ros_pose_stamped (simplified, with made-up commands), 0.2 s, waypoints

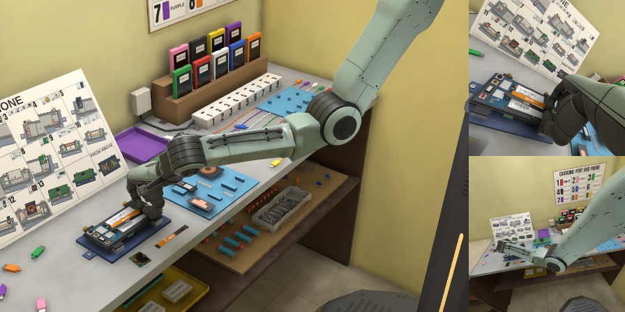R 520 449 32, 10 -1 -100, 96 -27 10, 0, tips 22 45 128, 25 69 131, 8 52 86, -13 49 77. Camera -282 1248 874, 48 -70 -52, -82 -57 1
pose: {position: {x: 0.5200, y: 0.4493, z: 0.0321}, orientation: {x: 0.795, y: 0.604, z: 0.035, w: 0.034}}
gripper: {position: 0.0000}
thumb: {thumb_x: 0.0224, thumb_y: 0.0450, thumb_z: 0.1280}
index: {index_x: 0.0248, index_y: 0.0690, index_z: 0.1311}
middle: {middle_x: 0.0084, middle_y: 0.0521, middle_z: 0.0860}
ring: {ring_x: -0.0133, ring_y: 0.0487, ring_z: 0.0770}

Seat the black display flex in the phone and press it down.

pose: {position: {x: 0.5195, y: 0.4502, z: 0.0380}, orientation: {x: 0.795, y: 0.604, z: 0.034, w: 0.034}}
gripper: {position: 0.0004}
thumb: {thumb_x: 0.0224, thumb_y: 0.0420, thumb_z: 0.1290}
index: {index_x: 0.0247, index_y: 0.0693, index_z: 0.1313}
middle: {middle_x: 0.0084, middle_y: 0.0521, middle_z: 0.0856}
ring: {ring_x: -0.0133, ring_y: 0.0490, ring_z: 0.0774}
